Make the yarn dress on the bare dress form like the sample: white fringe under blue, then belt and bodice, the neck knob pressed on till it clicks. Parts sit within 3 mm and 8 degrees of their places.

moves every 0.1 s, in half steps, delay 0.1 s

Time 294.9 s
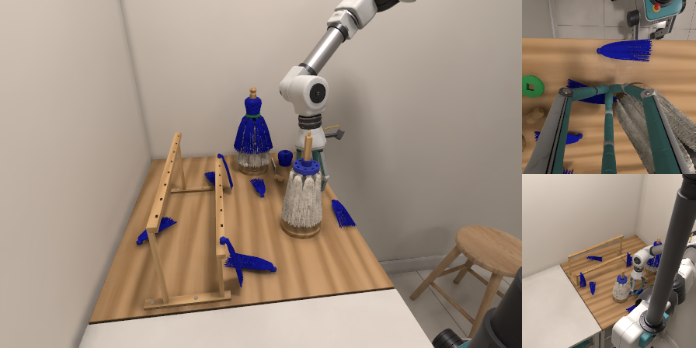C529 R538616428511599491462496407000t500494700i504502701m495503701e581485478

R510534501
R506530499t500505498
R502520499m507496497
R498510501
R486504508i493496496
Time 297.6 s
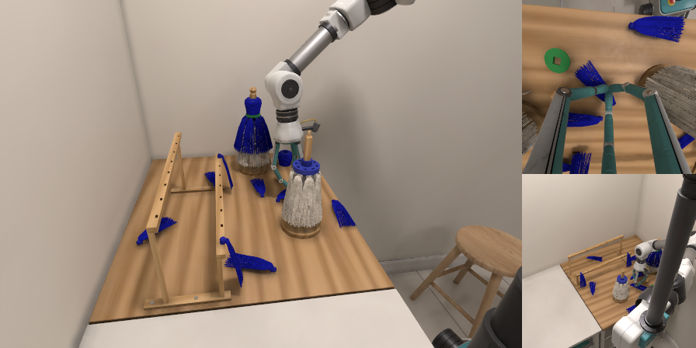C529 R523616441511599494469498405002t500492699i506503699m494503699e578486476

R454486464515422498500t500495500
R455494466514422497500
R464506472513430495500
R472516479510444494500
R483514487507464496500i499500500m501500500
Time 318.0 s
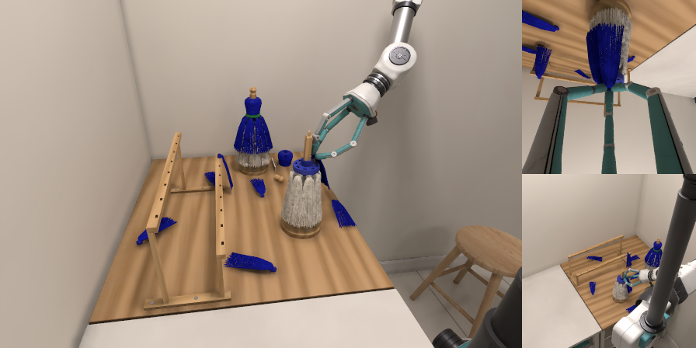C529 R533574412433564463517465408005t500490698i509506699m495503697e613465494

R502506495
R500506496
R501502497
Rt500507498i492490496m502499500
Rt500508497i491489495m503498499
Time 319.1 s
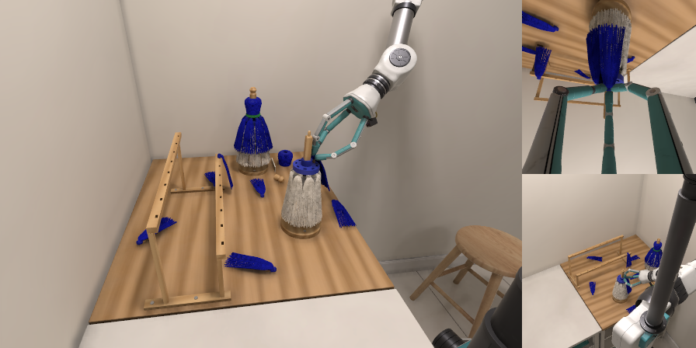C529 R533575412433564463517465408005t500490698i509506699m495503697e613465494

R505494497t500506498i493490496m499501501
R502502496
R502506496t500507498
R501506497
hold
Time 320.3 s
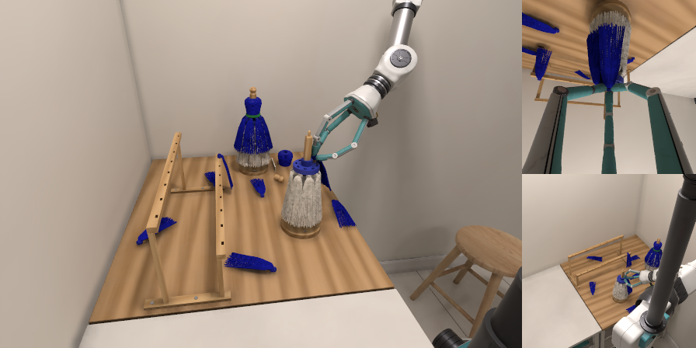C529 R534576412433564463517465408006t500489699i509505699m494504698e613465494

hold
hold
R501498497
hold
hold
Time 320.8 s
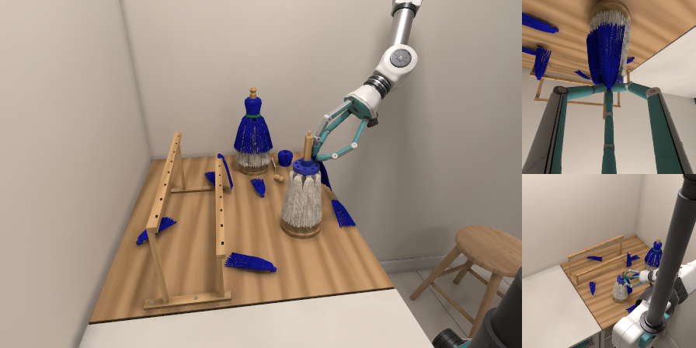C529 R534576412433564463517465408006t500489699i509505699m494504698e612466494

Ri493491496m501499499
hold
hold
hold
hold
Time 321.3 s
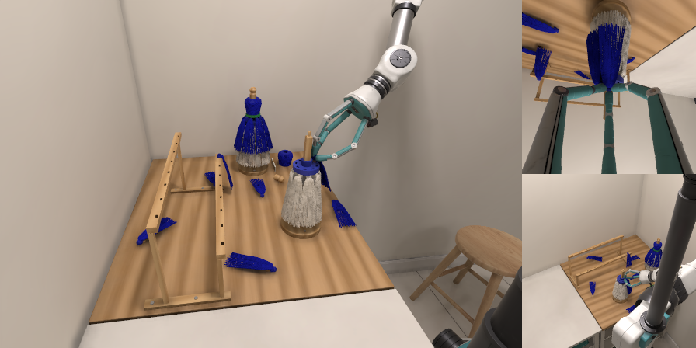C529 R533576412433564463517465408006t500489699i509506699m494503697e612466494

hold
hold
hold
hold
hold
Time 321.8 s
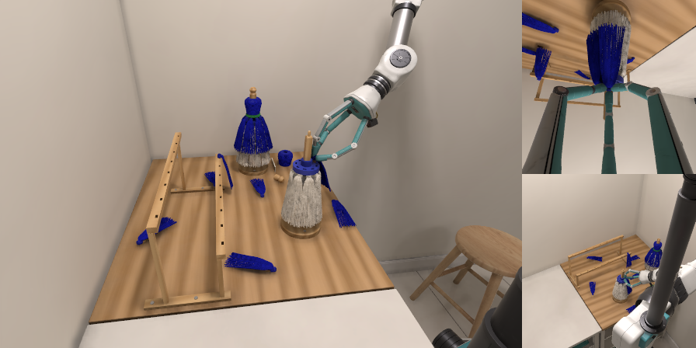C529 R533576412433564463517465408006t500489699i509506699m494503697e612466494

hold
hold
R502500496
R502504496t500505498i495493497m500500501
Rt500502499i498498499m500500501
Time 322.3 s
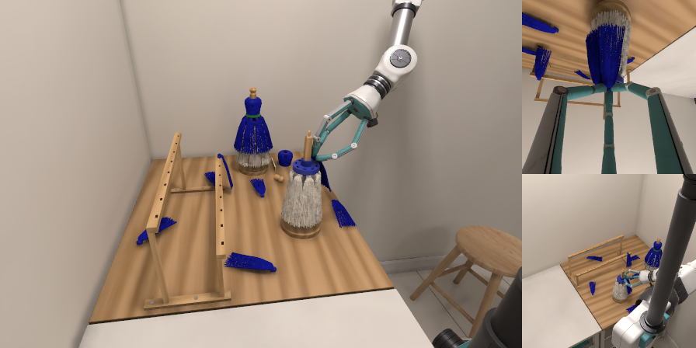C529 R534576412433564463517465408006t500489699i509506699m494504697e612466494

R501502497t500499500i501500500m499500500
Rt500499500i501500500m499501499
R502496496i500499500m500500499
R506492499i500500499m499501500
R510486501t500497500i503501500m497502500
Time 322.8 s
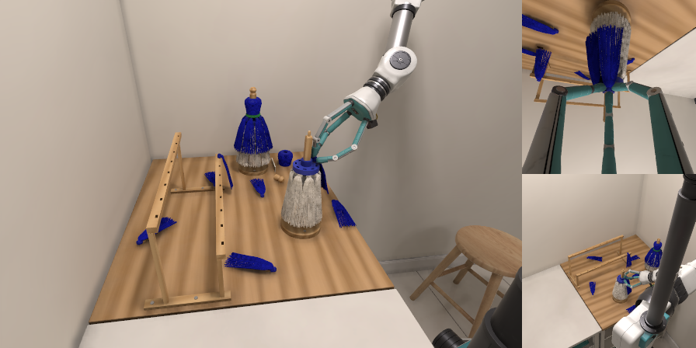C529 R534577412433564463517465408009t500487699i510507699m493504697e612466494

R520478507t500496500i503502500
R523472517t500497500m497502500
R508468542499506498500i502501500m496502501
R478470570499514498500t500499501m496502502
R431484590500522496500m496502502
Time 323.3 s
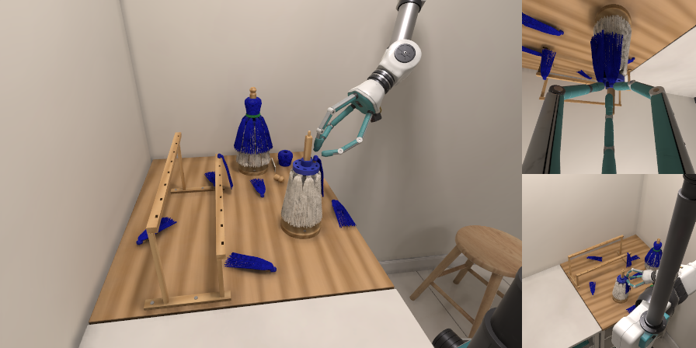C529 R536573416433564464516465408018t500484699i514508699m488507698e617462495

R392502593500528496500
R361520588500530496500i501500501
R347530582498530497500
R341536576499530498500
R341540572498530501500
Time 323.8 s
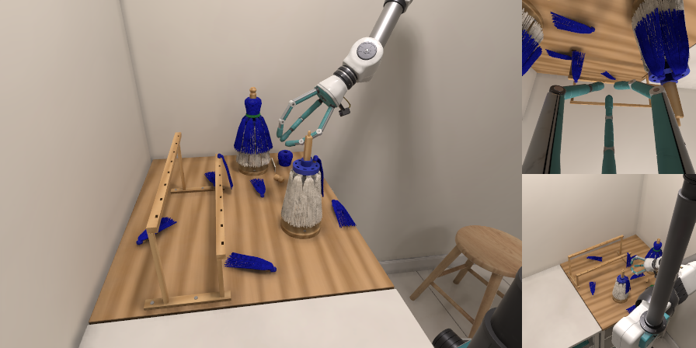C529 R513575435429566475498463407022t500483700i515509700m486508699e615463494

R344544566498530501500
R349546558498526501500
R369546545501522502500
R395540530501516502500
R433526515
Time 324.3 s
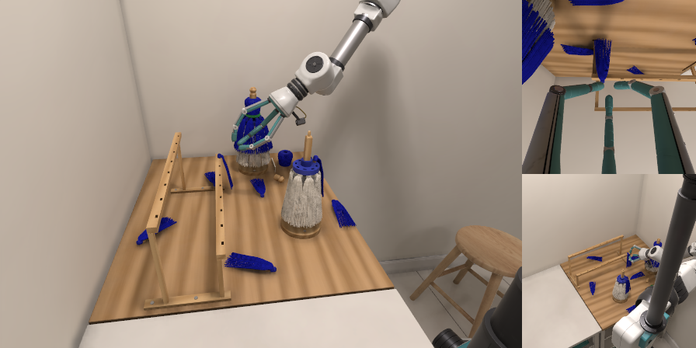C529 R482585448426566487482462409022t500483700i515509700m486508699e599476489

R466512505
hold
hold
hold
hold
hold
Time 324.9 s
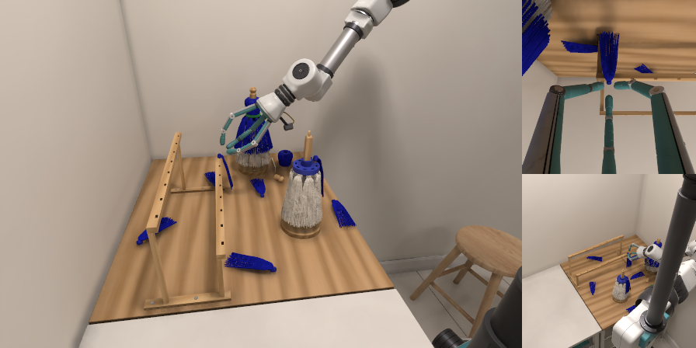C529 R476588450425566489480462410022t500483700i515509700m486508699e593482486

hold
R504492495
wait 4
R488504495
R478514494500502500500
R471522493
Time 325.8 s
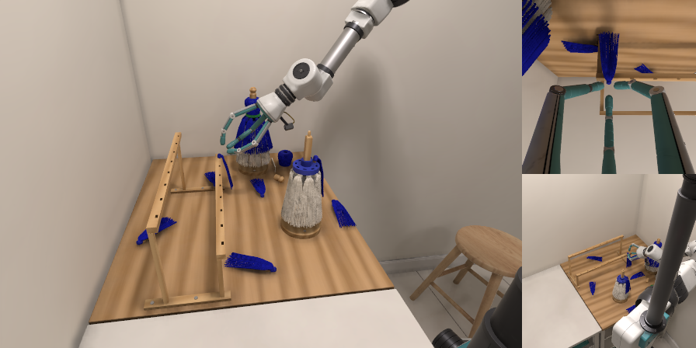C529 R476588450425566490480462410022t500483700i515509700m486508699e593482486

R471522493
R476516495
R484510495t500503500i497499500m502499500
R490504494t500504499i495497498m504498499
R494500494t500502500i498499500m501499500
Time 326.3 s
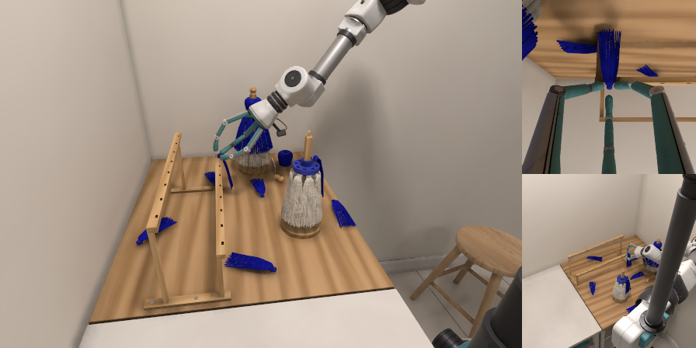C529 R470593449425566490479462410020t500483700i515508700m486508699e589486483

hold
R500496496m499500501
hold
Rt500502500i498498500m502499500
Rt500504500i496497500m505498500
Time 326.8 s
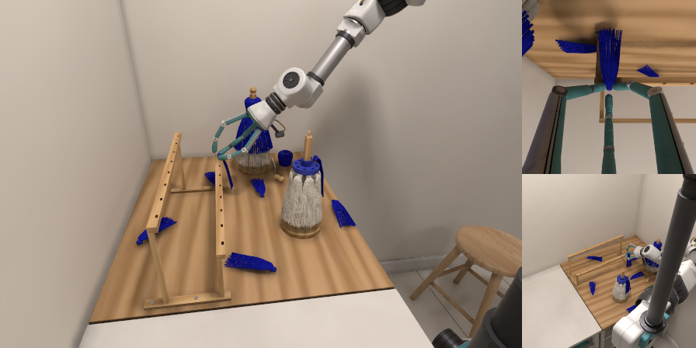C529 R469593449425566490479462410016t500487699i512507700m487507700e588487483

Rt500503499i495497498m505497498
Rt500506498i491494496m509495497
R502494495t500507497i489492495m509495496
R502488495t500504499i495495498m502499499
R502482495t500505498i494494497m502499499
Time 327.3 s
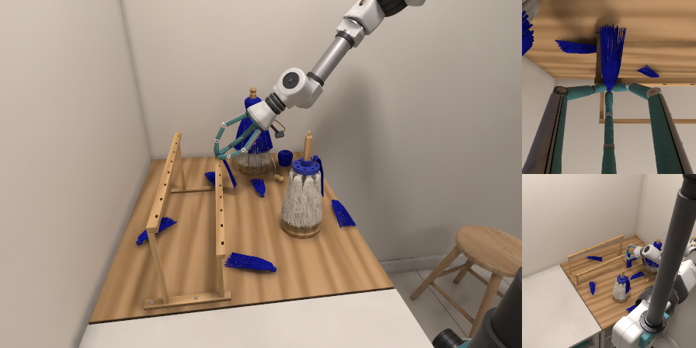C529 R469594449425566490479462410007t500489699i509507699m494503698e588487483

R502472496i493494497
R504468495t500506498m503498499
R515470498i493493497
R525476500
R525484500
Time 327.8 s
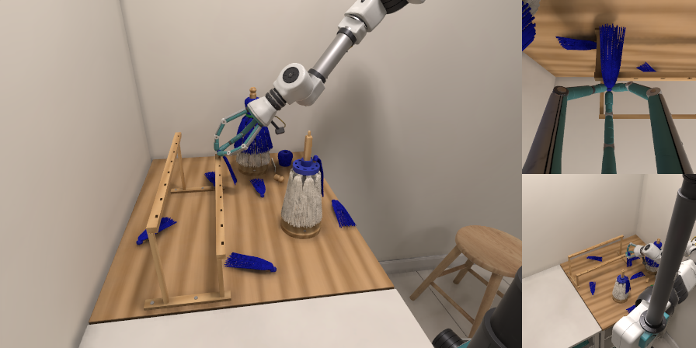C529 R470590449425566490479462410007t500489698i509507699m494503697e589485484

hold
hold
hold
R502494496
Ri494492497
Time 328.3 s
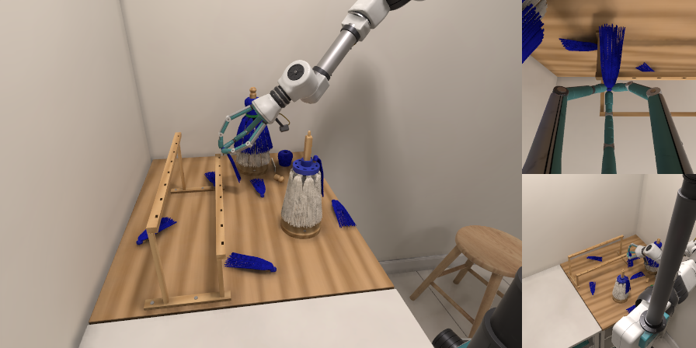C529 R473589449425566490479462410007t500489698i509506699m494503697e591483485

R503492494
R505484485499504498500
R510474473498510497500
R517462458495518491500
R527450443495524487500
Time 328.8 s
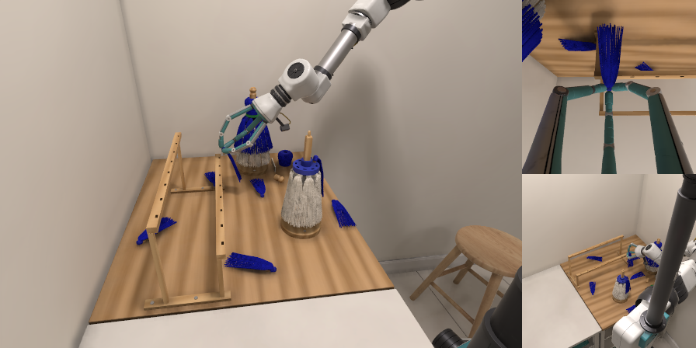C529 R473587448426566491477462410007t500489699i510506699m494503697e592483485

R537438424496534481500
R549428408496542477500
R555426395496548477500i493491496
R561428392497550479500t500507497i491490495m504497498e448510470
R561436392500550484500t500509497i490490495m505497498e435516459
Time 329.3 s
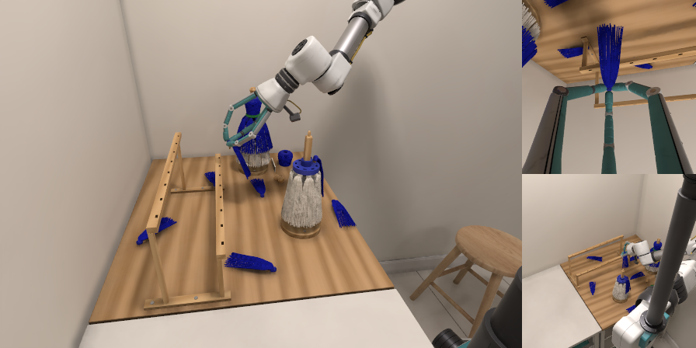C529 R480576434433574504453462420006t500489699i510506699m495503697e590481485

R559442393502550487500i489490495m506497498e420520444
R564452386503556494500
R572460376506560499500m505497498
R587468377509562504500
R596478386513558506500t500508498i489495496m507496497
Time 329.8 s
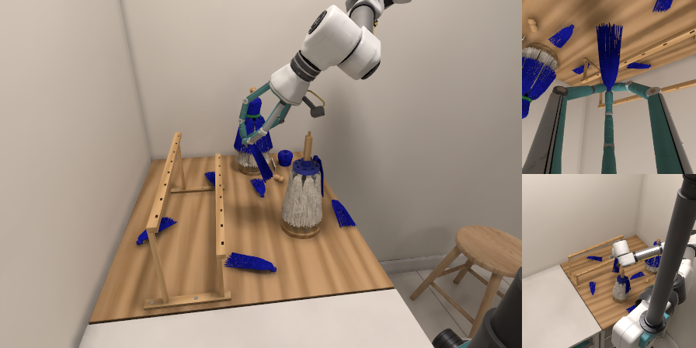C529 R493566414445579526425467442001t500491698i507503698m496502697e574487473

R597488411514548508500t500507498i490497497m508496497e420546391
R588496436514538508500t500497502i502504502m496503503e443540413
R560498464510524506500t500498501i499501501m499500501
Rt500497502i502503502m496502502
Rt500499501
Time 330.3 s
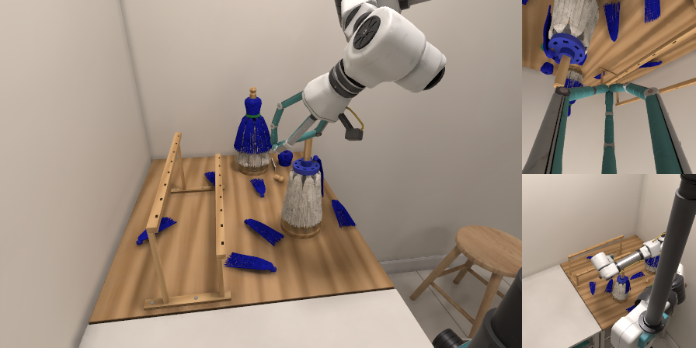C529 R511564398453573549412466466002t500492699i506503699m494504699e558496451

Rm498501501
hold
Rt500499500i501500500m499500500
R490512503494500494500t500494500i506503500m494503500
R473532509486498483500t500492500i507504500m493504500
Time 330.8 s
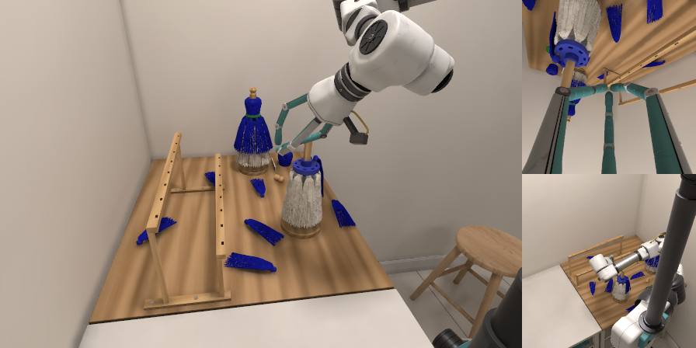C529 R511564398454573550412467467007t500490700i508505700m492505700e558497450

R454558519475496473500
R437580527468494463500
R430596535460494458500
R429606538456492456500
R437618543454492455500
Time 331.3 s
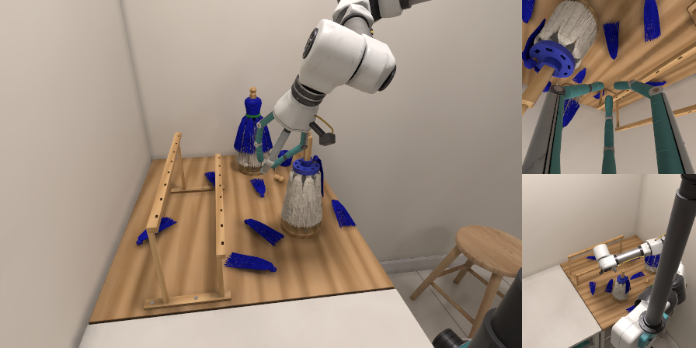C529 R501582402474591532406484469022t500482700i515509700m485509700e562495457

R446626547453490458500e511508512
R456634548455490461500e502518496
R463634544459490468500
R471620535467492475500
R477598524476492482500
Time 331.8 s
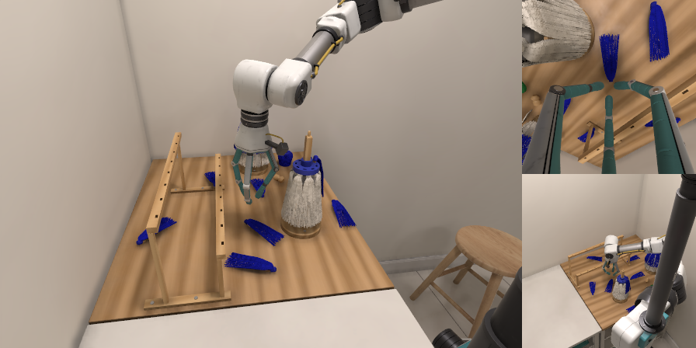C529 R493609409499600504406501466022t500482700i515509700m485509700e562499456

R482572513484494488500
R488554507489494493500
R493534504
hold
hold
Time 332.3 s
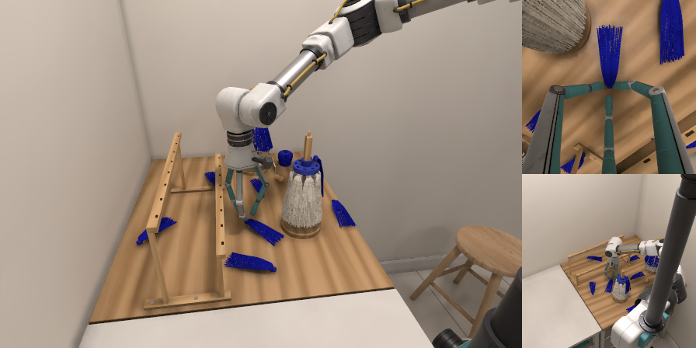C529 R490620410506600496407504463022t500482700i515509700m485509700e561504451

R503498498
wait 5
R503498501
hold
hold
hold
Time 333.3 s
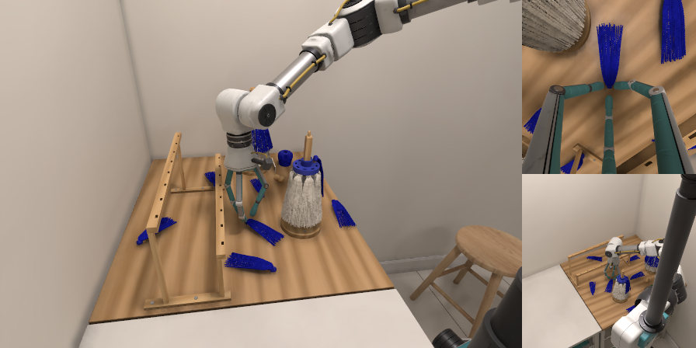C529 R490620410505600496407504462022t500482700i515509700m485509700e560505450

R503506498
R502514496
R504518495
R502518496
R503514498
R503510498t500503500i498499500m503499500
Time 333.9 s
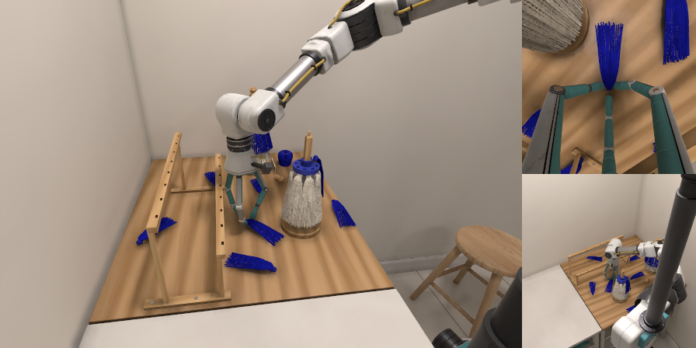C529 R490623410506600496407504462022t500482700i515509700m485509700e560506449

R503506498t500504498i494497498m505497498
R503504498t500502500i498499500m502499500
hold
Ri500499500
Ri501500500
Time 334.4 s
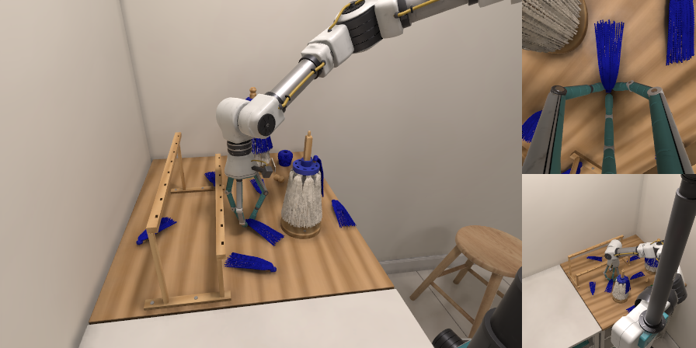C529 R490625410505600496407503462016t500485700i512507700m488507699e560508448

Rt500505500i496498500m503498501
hold
Rt500502500i498499500m501499500
Rt500504498i494495497m506497497
Rt500508496i489492494m511494495
hold
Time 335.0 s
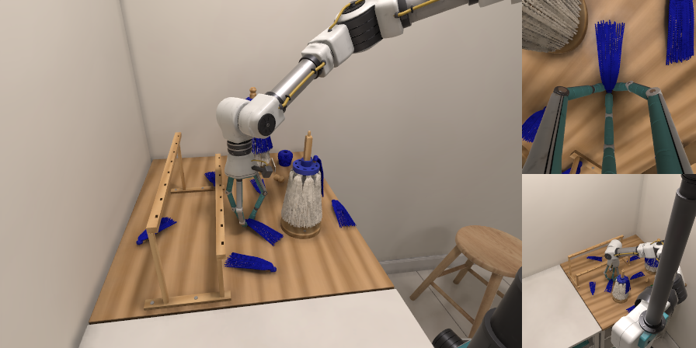C529 R490625410505600496407503462010t500488699i510506699m490506699e560508448

R503494498t500506498i492494497m507496498
R503490498i492494497
R502482499
R501472502
R501470502
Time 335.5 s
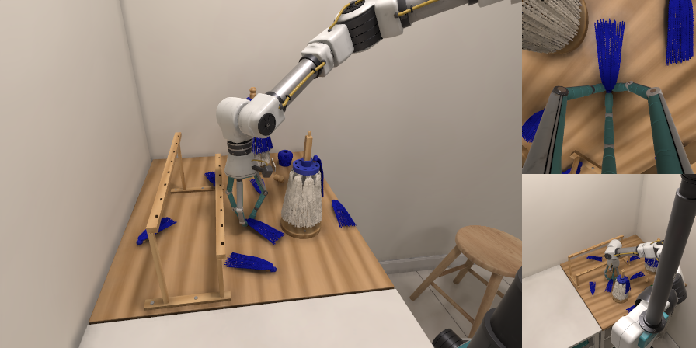C529 R491625410506600496407504462009t500488699i510506699m491505699e560507448

R503476501
hold
hold
R502496499
hold
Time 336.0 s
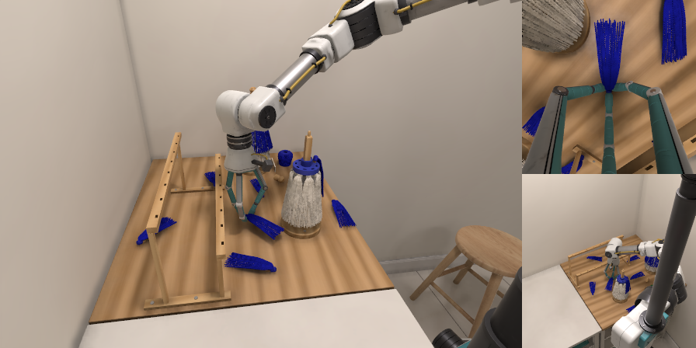C529 R490621410505600496407503462009t500488699i510506699m491505699e561506450

hold
R509484488502502503500i492493497m507497497
R516468475503502510500
R525446456508502518500e513472534
R533428437512502525500
R543406418515500535500
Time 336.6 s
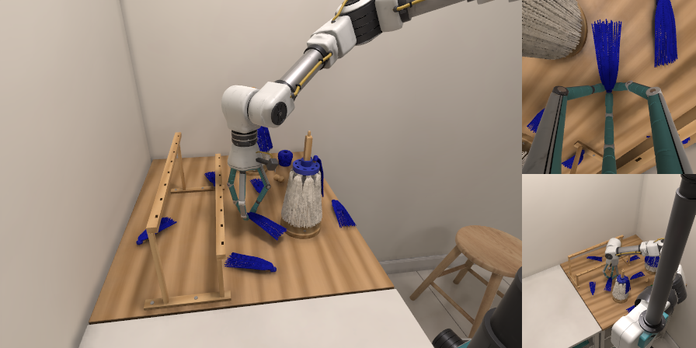C529 R492616406500600499407499463009t500488699i510505699m492505699e562504453

R554392405517498543500
R574386407521494550500
R594384419522490554500t500507498i491493496m506496497
R613390440524484558500t500508497i489492495m508495496
R627398460525480560500t500509497i488491494m509494496
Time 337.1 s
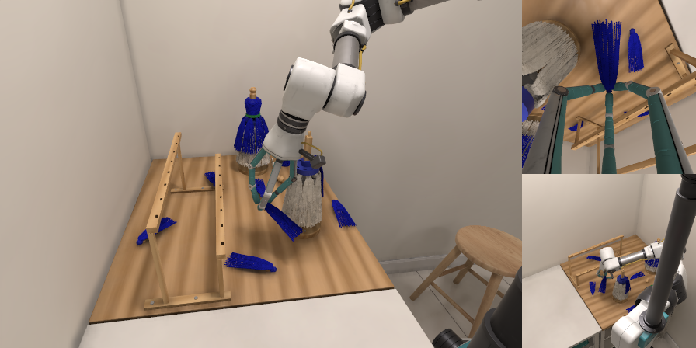C529 R503596391469594511412476458009t500488699i510505699m492505698e565499460

R635406483529476559500m510494496e527516524
R635414504531474558500e527520519
R629424525534474556500
R621438544535476554500
R603460564539478552500
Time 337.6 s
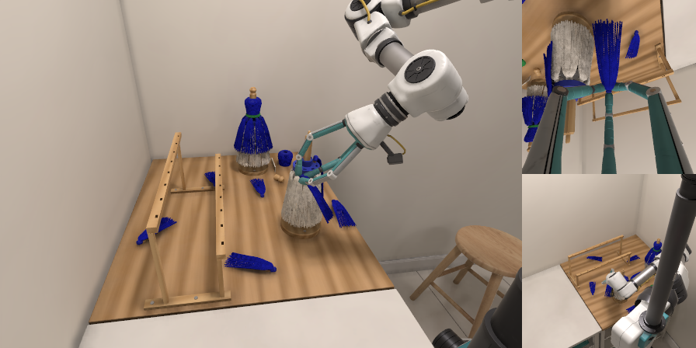C529 R525577391433571519435455438009t500488699i510505699m492505698e570502464

R582482575539480549500
R550502573533484539500
R525516560525488527500
R507516537516494516500t500508498i490492496m507496498
Rt500506498i492493496m504497498
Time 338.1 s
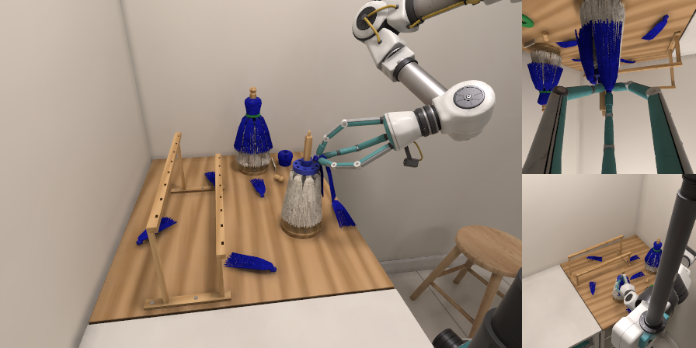C529 R536573404414545522456455422009t500488699i510505699m492505698e577508468

hold
Rm505497498
hold
hold
hold
hold
